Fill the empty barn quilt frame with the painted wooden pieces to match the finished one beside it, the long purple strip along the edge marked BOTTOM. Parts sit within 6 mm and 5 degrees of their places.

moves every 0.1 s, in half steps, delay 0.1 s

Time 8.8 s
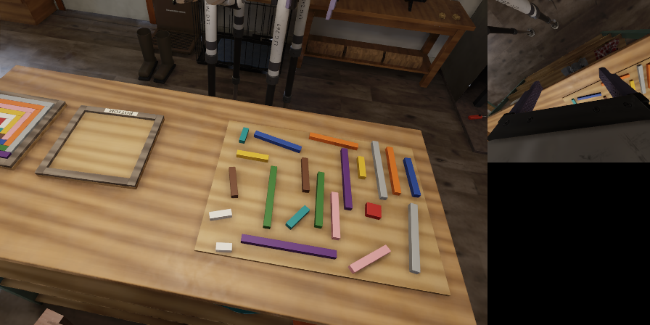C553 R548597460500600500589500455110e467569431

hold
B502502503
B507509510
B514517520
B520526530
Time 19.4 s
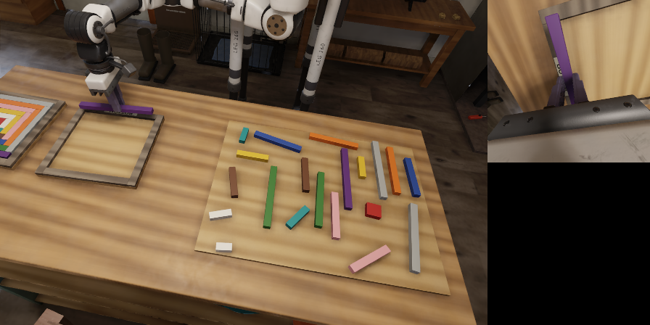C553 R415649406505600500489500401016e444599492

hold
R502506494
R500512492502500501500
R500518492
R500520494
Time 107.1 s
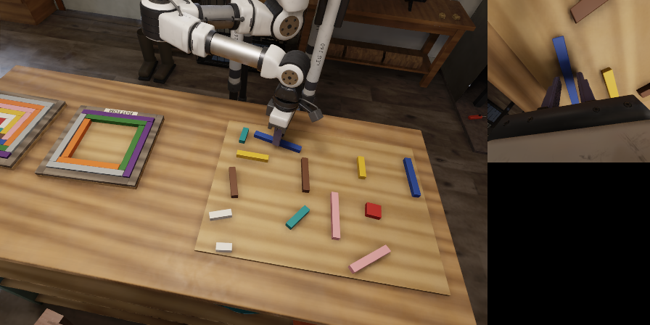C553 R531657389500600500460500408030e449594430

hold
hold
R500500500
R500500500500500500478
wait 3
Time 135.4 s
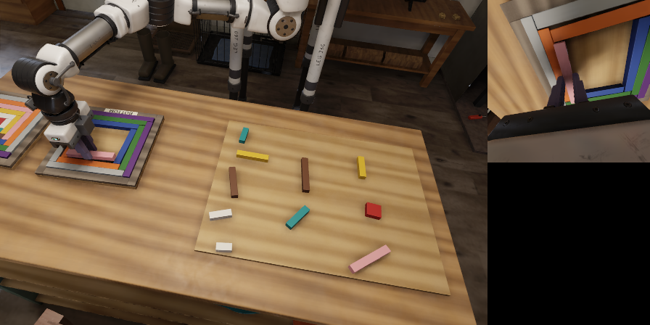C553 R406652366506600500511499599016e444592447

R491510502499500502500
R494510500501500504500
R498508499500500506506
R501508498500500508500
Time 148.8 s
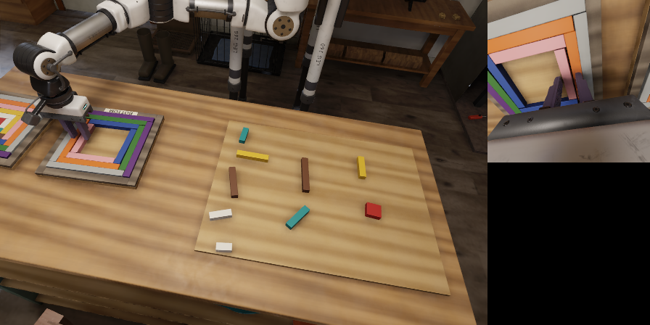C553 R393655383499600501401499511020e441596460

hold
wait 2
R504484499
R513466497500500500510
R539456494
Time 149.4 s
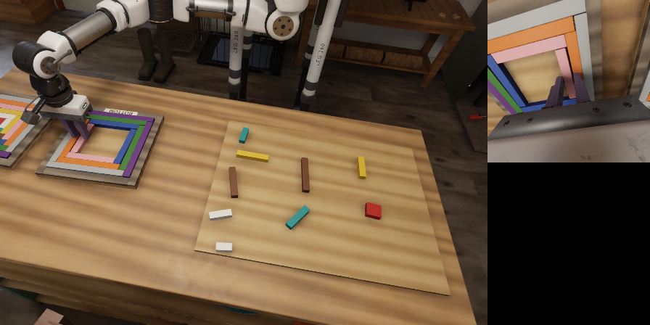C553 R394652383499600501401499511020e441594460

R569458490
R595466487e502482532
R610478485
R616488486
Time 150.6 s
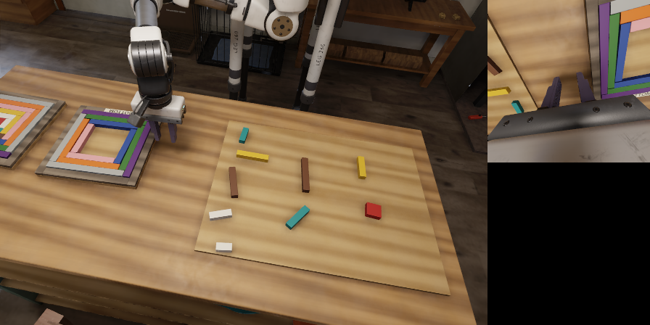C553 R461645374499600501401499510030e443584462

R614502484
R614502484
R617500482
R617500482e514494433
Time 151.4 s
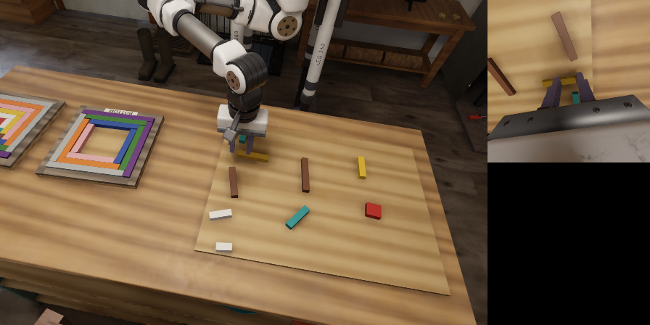C553 R509645367499600501400499510030e450580435

R614504484499498498500
R614508484
R614514484
R606520486
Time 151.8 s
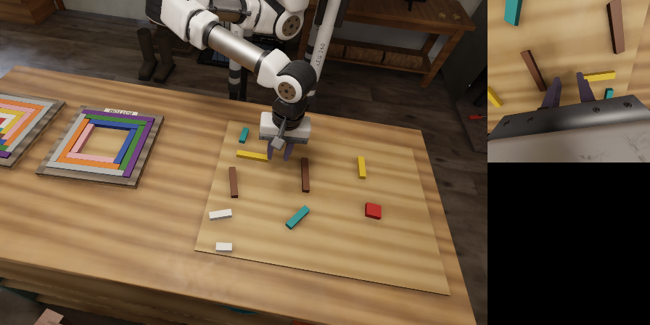C553 R534647364500600500400500509030e460579417

R589524487
R560526492
R535526495
R513518497
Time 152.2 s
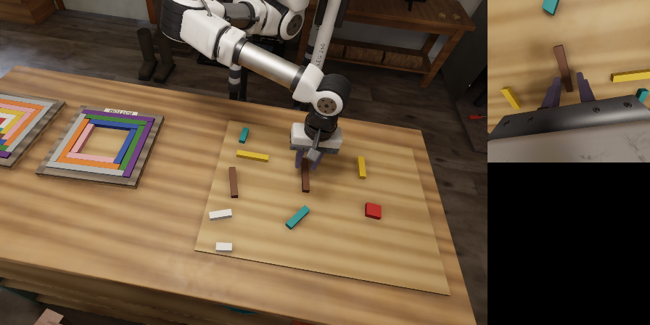C553 R547652362500600500400500509030e469580406

hold
hold
hold
R502506501
R502514501500498500500
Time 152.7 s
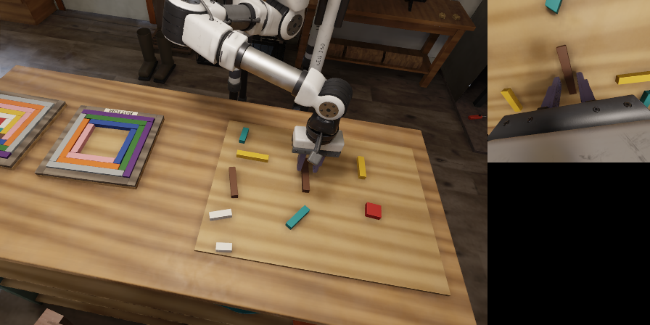C553 R548653362500600500400500509030e469581406

R502518501
R502516499500498500500
R502514501
R500510500
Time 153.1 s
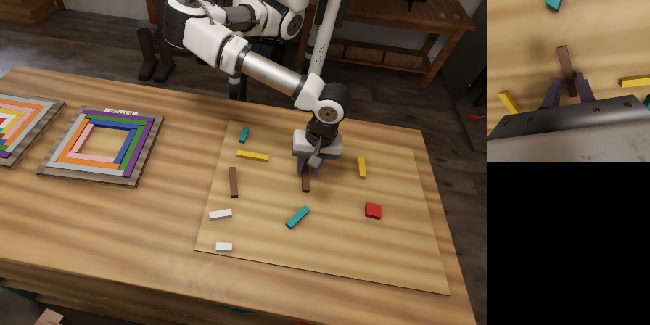C553 R548657362500600500400500507030e469583405

hold
hold
R500500500500500500478
hold
hold
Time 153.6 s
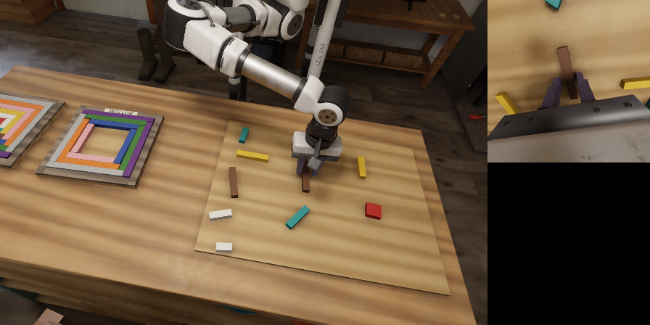C553 R548657362500600500400500507030e469583405

hold
hold
hold
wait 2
R500484500
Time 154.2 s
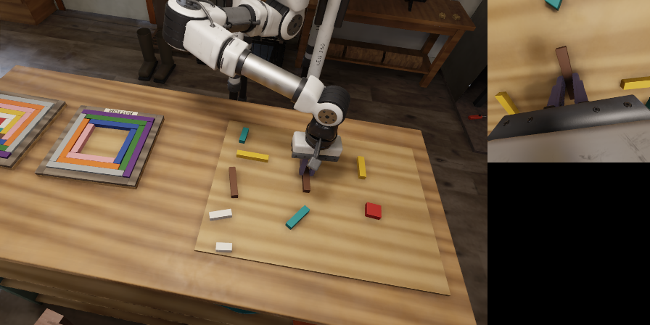C553 R548658362500600500400500507016e469583405

R494466500500498500500
R469454506500490500500
R440452515500480500500e457490552
R411460521498472499500
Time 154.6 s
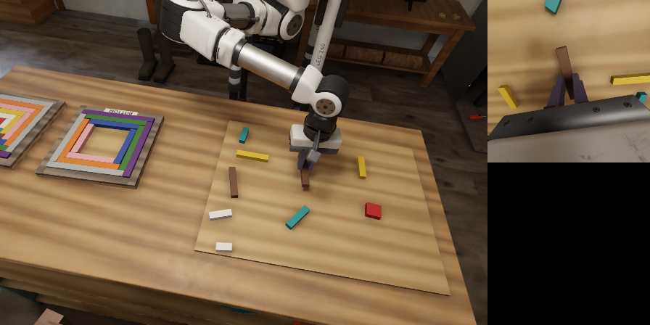C553 R542649363500600500400500500016e465580411

R396474523498466499500
R387484525498464501500
R387490525498464501500
R387494525498464499500
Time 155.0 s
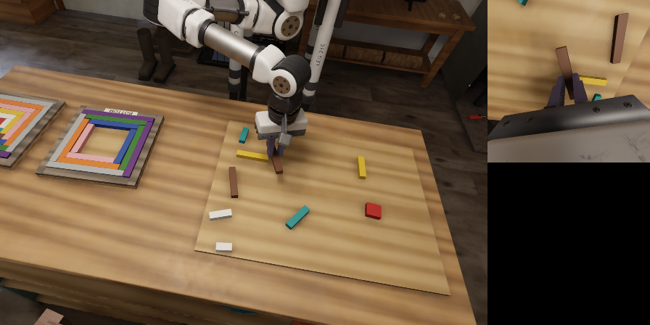C553 R520645368501600498403500475016e452582430

R387498525500462500500
R387500525500462500500
R387500525498462499500
R387500525498464499500
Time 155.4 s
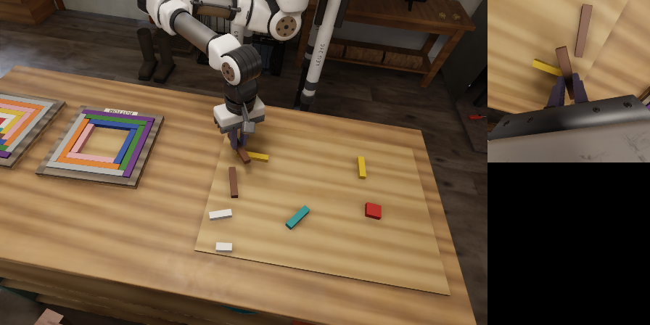C553 R496645373502600498413501450016e444587450

R387498525498464501500
R389498525498462501500
R387500525498462499500
R387500525500462500500
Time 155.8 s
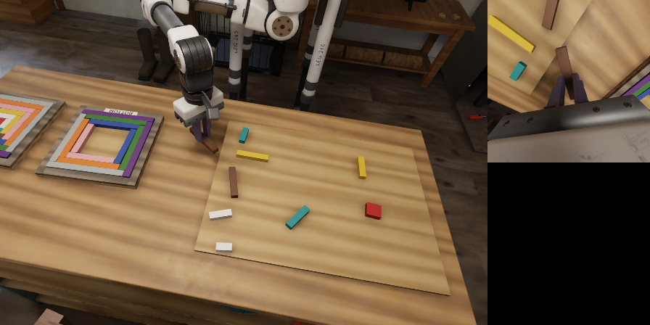C553 R473644378503600497429500429016e441592466

R387500525500462500500
R389498525498462499500
R389500525498464499500
R389500527498464499500
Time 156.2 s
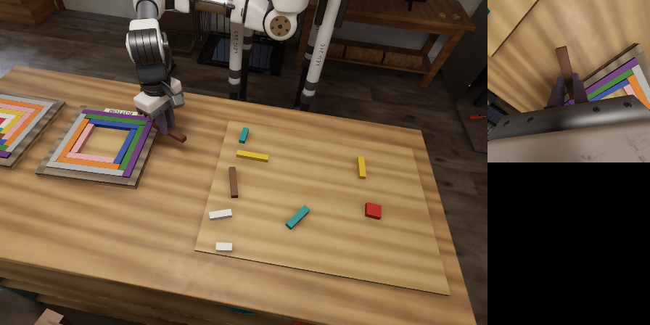C553 R449644384505600497450500413016e441596476

R387502527500462500500
R387504525500462500500
R389508525500464500500
R399514522498466499500
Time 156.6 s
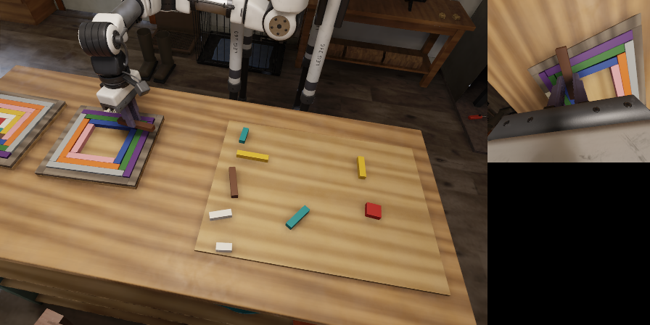C553 R425645389506600499475500403016e441598478

R414520520498470499500
R440524515500482500500
R465524507
R485516502
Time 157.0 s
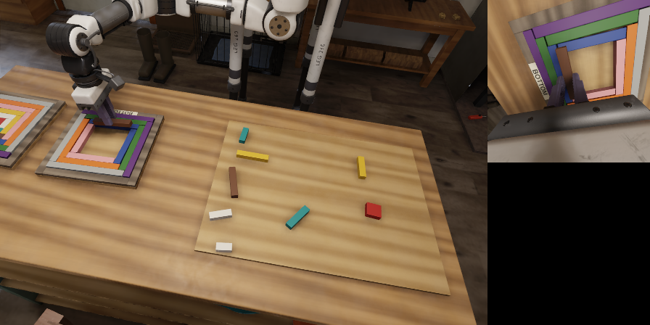C553 R412649392507600499488500401016e441600477

hold
R500500500500498500500
hold
hold
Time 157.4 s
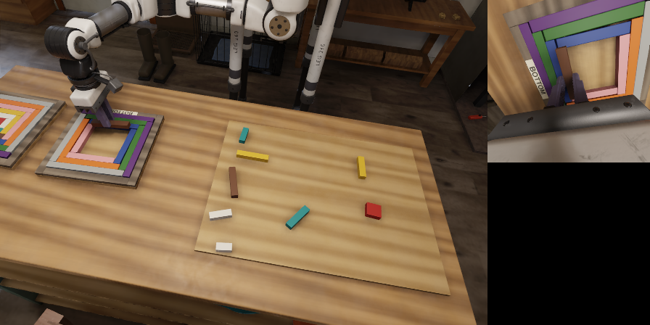C553 R411650392507600499489500401016e441601477

R501502498501500502500
R499504496
R499506496501500502500
R501506498
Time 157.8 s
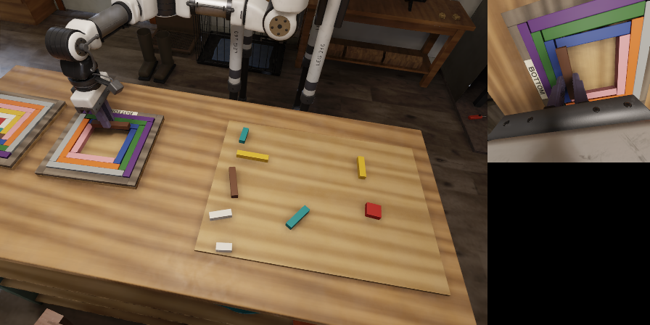C553 R411651392506600500489501401016e441601476

R498508499
R494510500
R492510500
R494510500
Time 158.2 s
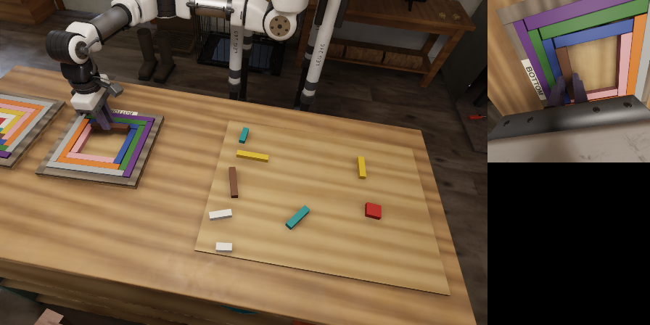C553 R410653392506600500489501401016e441602476

R496510501501500504500
R499510504502500509506
R503508505501500511500
R505506504502500509500
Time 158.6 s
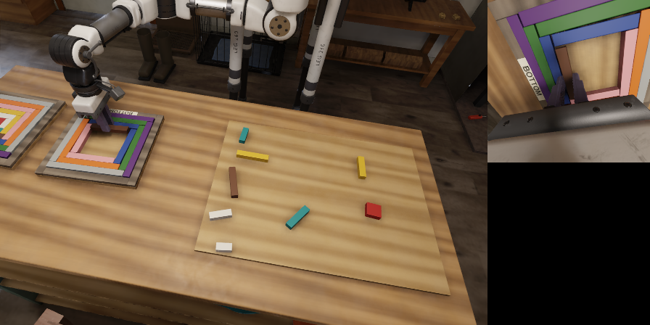C553 R410655392501600501489501401016e441602477

hold
R500502500499500502510
R500500500500500500504
hold
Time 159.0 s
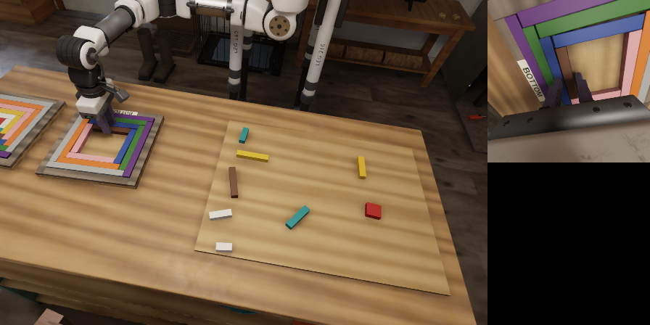C553 R410655392499600501489501401026e441601478

hold
hold
hold
R502484499
R509468496500504500510
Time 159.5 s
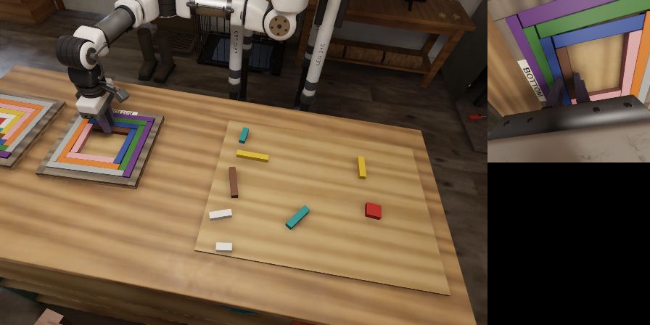C553 R410655392499600502489502401020e441601477

R530460488500516500500
R551462479500526500500
R571470468500534500500
R581478462500538500500e499492481
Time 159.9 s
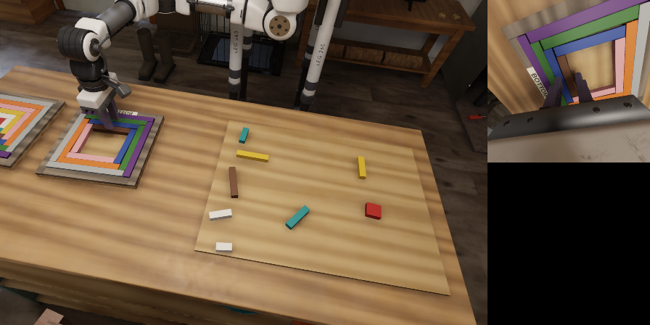C553 R418647389499600502476501403030e441597476

R587486462500538500500
R589492462501538498500
R590496460501538498500
R588500460498540499500
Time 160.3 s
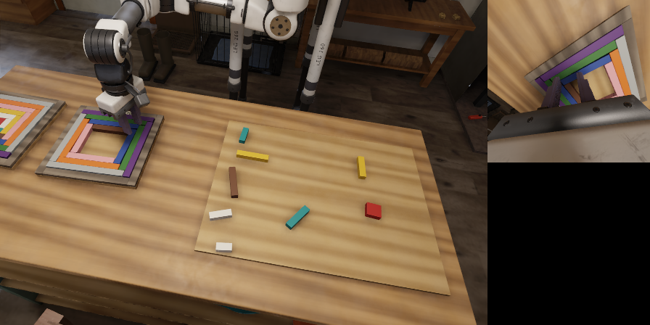C553 R436645381499600502451501413030e441595470

R588502460498540499500
R587502462500540500500
R587500462501538498500
R588500460501538498500
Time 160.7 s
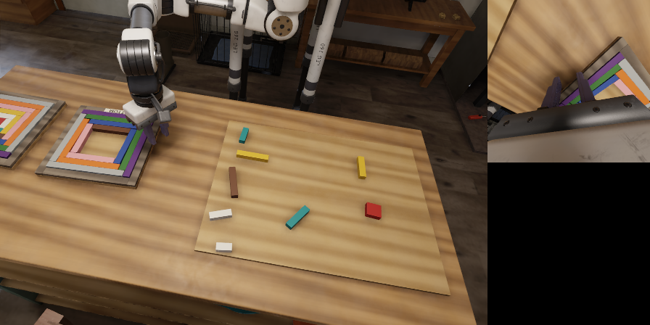C553 R455645373499600501428500430030e442593461

R588502460498538499500
R590504460500540500500
R587504462500540500500
R587506462500538500500e513500437
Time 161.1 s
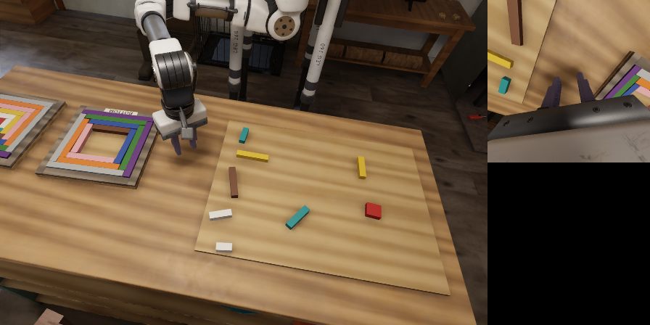C553 R473645365500600501412500453030e444591449

R587510462498538499500
R585514461498538499500
R578518466500536500500
R567524469500532500500
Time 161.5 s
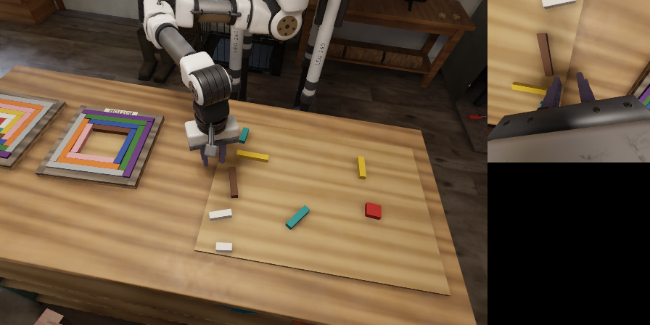C553 R491648357500600500402500478030e448591435

R546528477500520500500
R526526489
R512516495
R504506499
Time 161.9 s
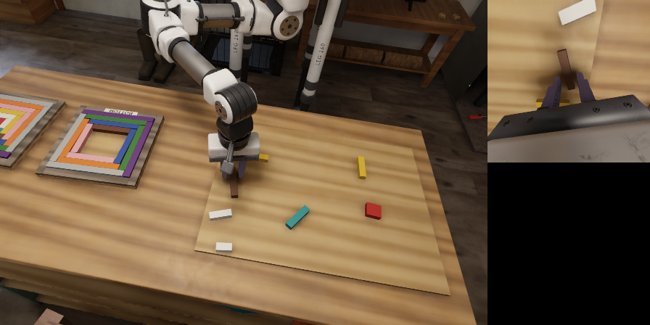C553 R500653353500600500400500490030e450592429

hold
hold
R498506499
R498512499
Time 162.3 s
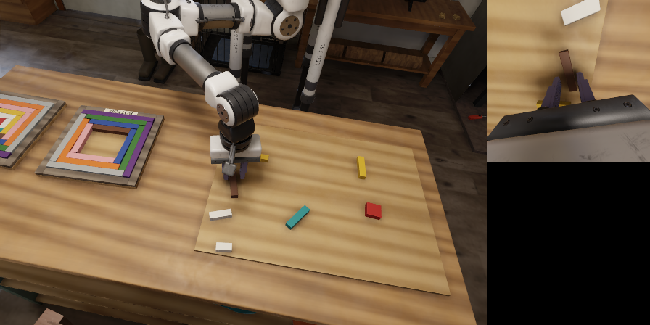C553 R500654353500600500400500490030e450592429

R498516499
R498516499500498500500
R500514500
R500510500
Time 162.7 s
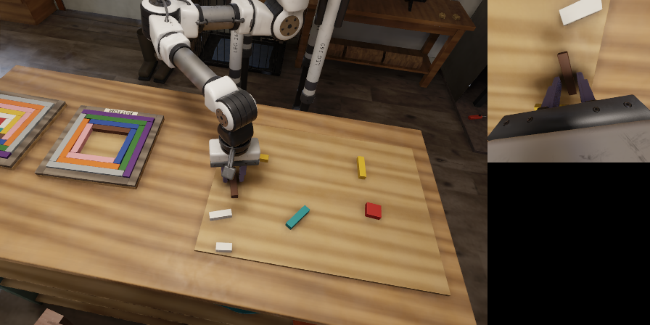C553 R499657353500600500401500489030e450594429

hold
R500502500
R500500500500500500478
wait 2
R500500500
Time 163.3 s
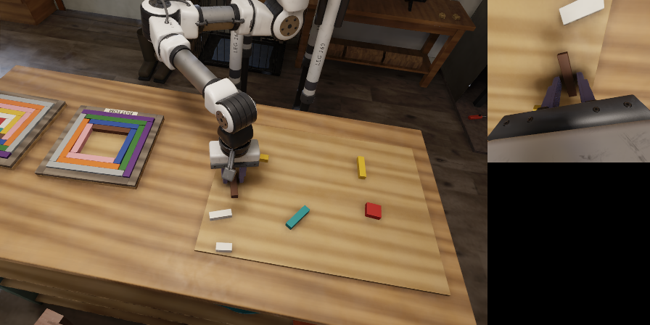C553 R499657353500600500401500489022e450594429

hold
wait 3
R500486500
R496470501
R475456508498502499500
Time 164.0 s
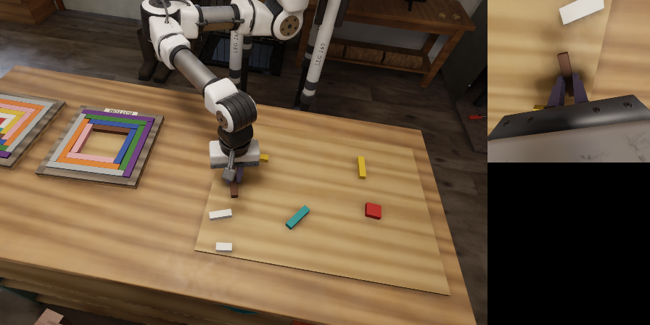C553 R499656353500600500401500489016e450593429

R450452515498504499500
R425458525498506499500
R409470529498508499500
R398482532498508499500
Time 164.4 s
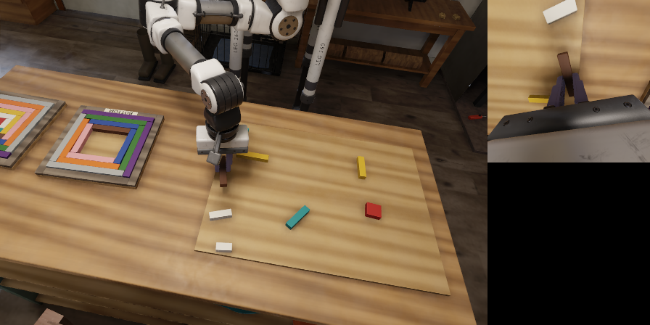C553 R488647357500600499400500492016e446589441

R396490531498508499500
R398494532496508501500
R398496532496508501500
R396498531498508501500
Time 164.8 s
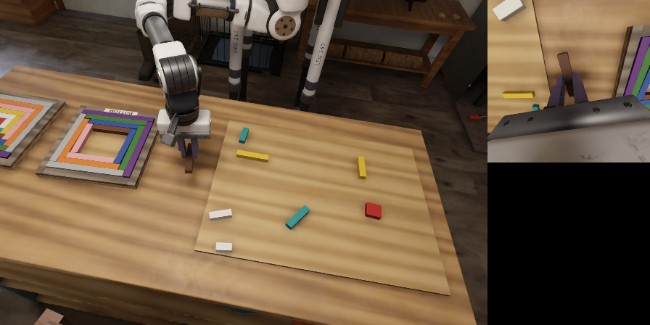C553 R466645363500600496400500498016e443590455

R396500531498508499500
R398502532498508501500e494516550
R398502532496508501500
R398504532498508501500
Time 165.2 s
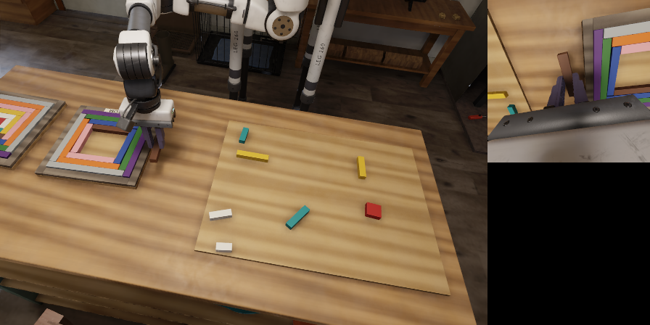C553 R445645370500600494400500504016e441593465

R398508532498510501500
R409514529498508501500
R423518524498506499500
R448522517
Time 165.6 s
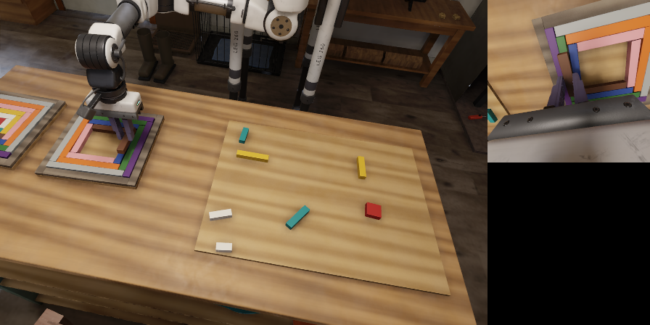C553 R425647376500600492400500510016e441595470

R471522508
R489514501499500502500
hold
R500500500
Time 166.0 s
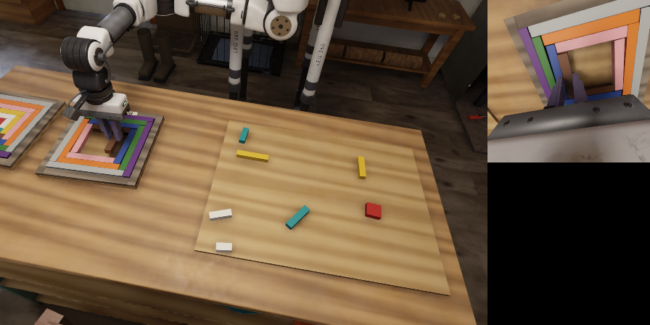C553 R419650378499600492401500511016e441597471

hold
hold
R502502499
R504506499
R504508499
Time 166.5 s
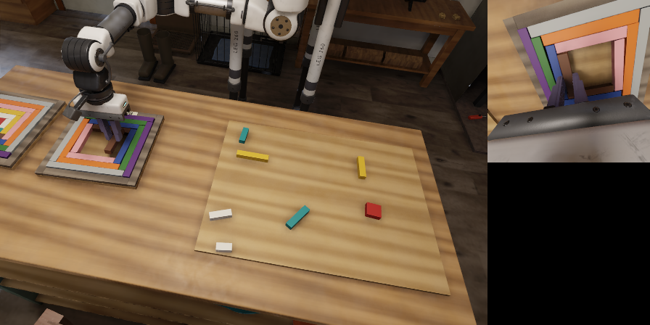C553 R419651378499600492401500511016e441597471

R502508501
R501508502
R501510504
R501510504
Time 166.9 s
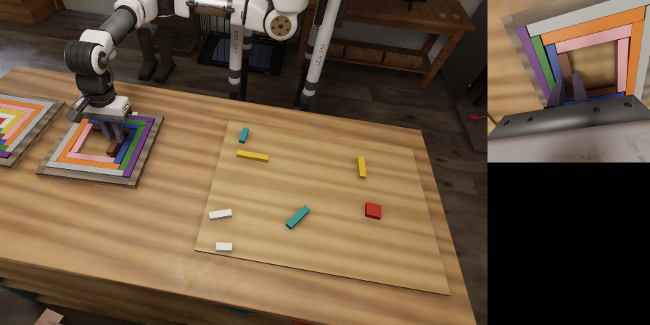C553 R420653378499600492401500511016e441598472

R501508504
R501508502504500499500
R502510501511500499506
R505510497513500499500
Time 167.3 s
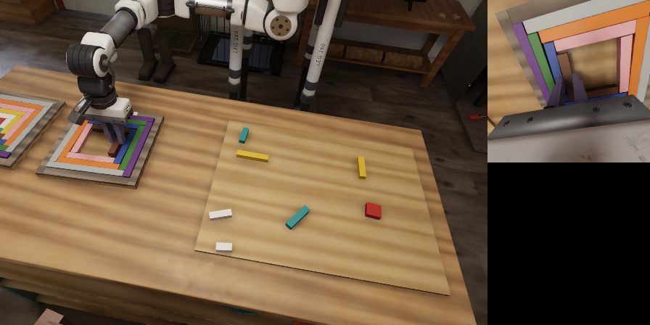C553 R420654379500600495401500511016e441598470

R506508493511500499500
R505502495506500500500
R502500499502500501510
R499500502500500500504
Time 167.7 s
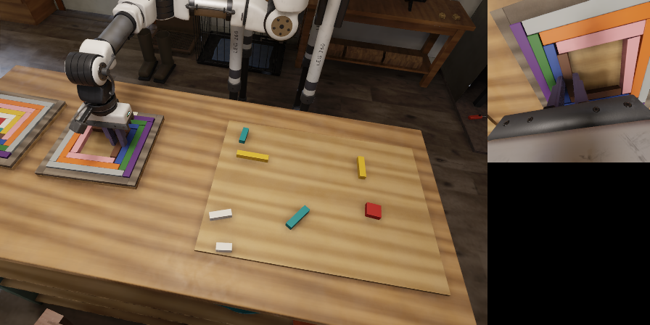C553 R421655378500600500401500511026e441597467

hold
hold
hold
hold
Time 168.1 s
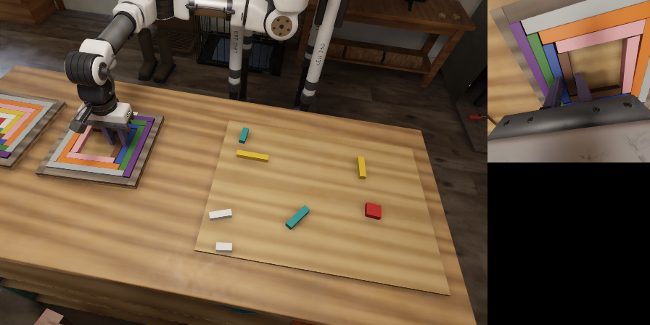C553 R421655378500600500401500511020e441597467

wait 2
R502486499500498500500
R509470498500496500510
R527462499500486500500
R548464501500474500500
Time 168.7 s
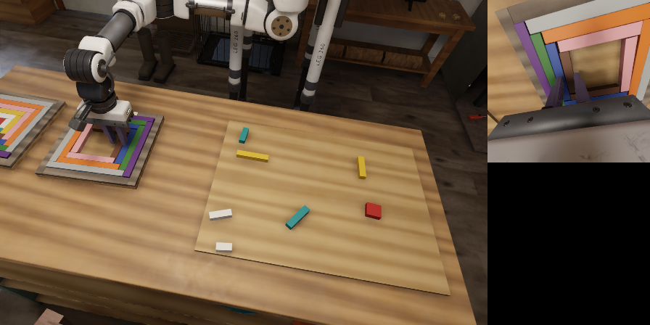C553 R422651378500600500400500509020e441595467

R565470499500466500500
R575478498500462500500
R580486497500460500500
R582490498500460500500
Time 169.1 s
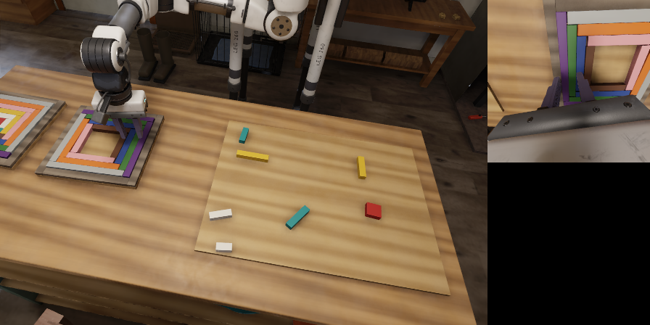C553 R436646378500600500401500484030e441592469

R582494498500462500500
R582496498500462500500
R582498498500462500500
R582500496501462498500
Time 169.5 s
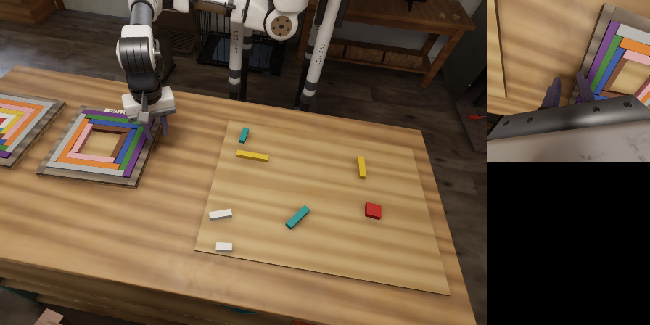C553 R453645377499600500410499457030e442591467

R582500496501462498500
R582502498500462500500e498512477
R582502498500460500500e499510473
R582502498500460500500
